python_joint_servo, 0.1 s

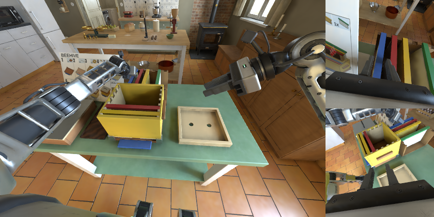R joints 52 41 -31 112 -85 83 -24, 435 -90 300, 13 75 -64, 99 -17 0, 32. L joints 66 29 -56 49 -138 47 26, 737 315 151, 73 7 -68, 9 -100 0, 33. Torso joints 440. Base. Head 9 46. Camera 120 12 514, 69 11 -72, 15 -99 0
right.servo_j([0.908, 0.720, -0.537, 1.952, -1.490, 1.440, -0.420])
right.gripper.move(0.032)
left.servo_j([1.157, 0.501, -0.986, 0.849, -2.414, 0.828, 0.451])
left.gripper.move(0.033)
torso.move(0.440)
base.move(0.000, 0.000, 0.000)
head.move(0.156, 0.802)

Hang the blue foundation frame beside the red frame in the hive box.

left.servo_j([1.142, 0.490, -0.989, 0.827, -2.419, 0.799, 0.451])
head.move(0.153, 0.802)
